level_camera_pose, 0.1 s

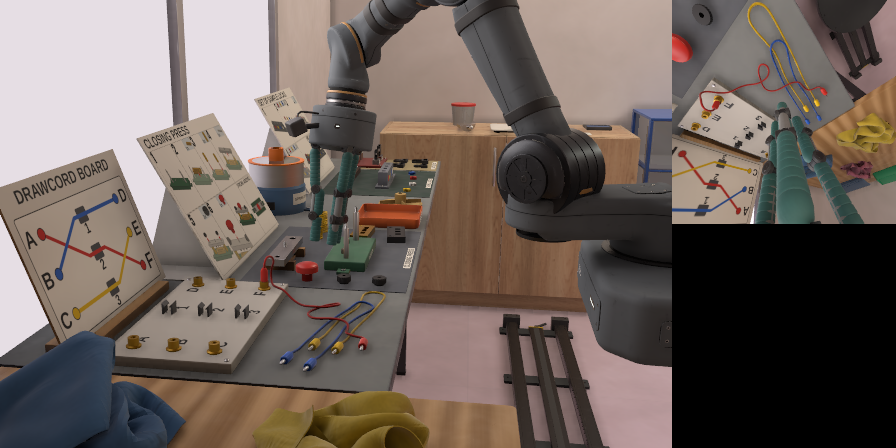R -13 318 1165, -14 98 -17, 98 10 -19, 25. Base. Camera 457, 0 25 97, 100 0 0
R497579541486598483598510481025 B500500500

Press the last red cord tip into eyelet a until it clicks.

R501579537489595470596503473025
